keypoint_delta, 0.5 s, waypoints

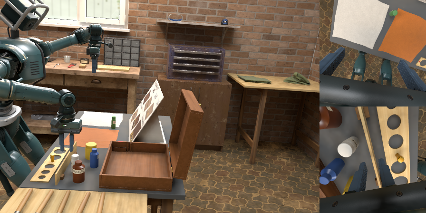R -338 522 1098, 0 100 0, -100 0 -3, 25. L -339 283 1621, 0 100 0, 14 0 -99, 110. Base. Camera 1404, 2 28 96, 100 -7 0

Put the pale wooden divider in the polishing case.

R500542500495499501505500501 L500500500 B500500500
